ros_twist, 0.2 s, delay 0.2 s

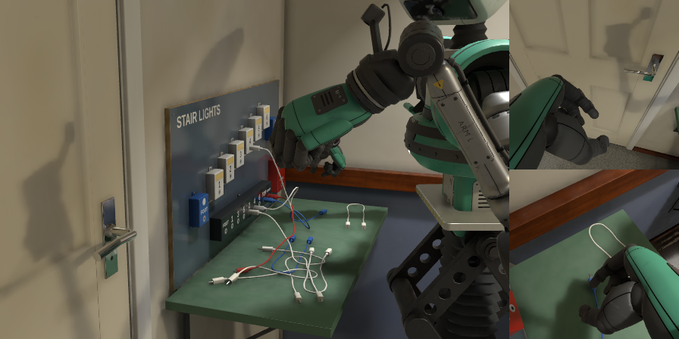R 264 -646 949, 52 -33 -79, -82 -43 -37, 15, tips 15 26 124, 15 68 126, 7 44 75, -10 41 66, -21 39 60. L 338 422 1218, 15 -56 -81, -96 -27 1, 14, tips 15 -26 124, 15 -67 125, 6 -43 74, -10 -41 66, -21 -39 60. Base. Camera 342 1215 1389, 7 -97 -23, -100 -7 1

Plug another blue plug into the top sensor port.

right_twist: {linear: {x: -0.009, y: 0.008, z: -0.061}, angular: {x: -0.12, y: 0.55, z: -1.23}}
right_gripper: {position: 0.014}
right_thumb: {thumb_x: 0.000, thumb_y: 0.000, thumb_z: 0.000}
right_index: {index_x: 0.000, index_y: 0.000, index_z: 0.000}
right_middle: {middle_x: 0.000, middle_y: 0.000, middle_z: 0.000}
right_ring: {ring_x: 0.000, ring_y: 0.000, ring_z: 0.000}
right_little: {little_x: 0.000, little_y: 0.000, little_z: 0.000}
left_twist: {linear: {x: 0.000, y: 0.000, z: 0.000}, angular: {x: 0.00, y: 0.00, z: 0.00}}
left_gripper: {position: 0.014}
left_thumb: {thumb_x: 0.000, thumb_y: 0.000, thumb_z: 0.000}
left_index: {index_x: 0.000, index_y: 0.000, index_z: 0.000}
left_middle: {middle_x: 0.000, middle_y: 0.000, middle_z: 0.000}
left_ring: {ring_x: 0.000, ring_y: 0.000, ring_z: 0.000}
left_little: {little_x: 0.000, little_y: 0.000, little_z: 0.000}
cmd_vel: {linear: {x: 0.000, y: 0.000}, angular: {z: 0.00}}
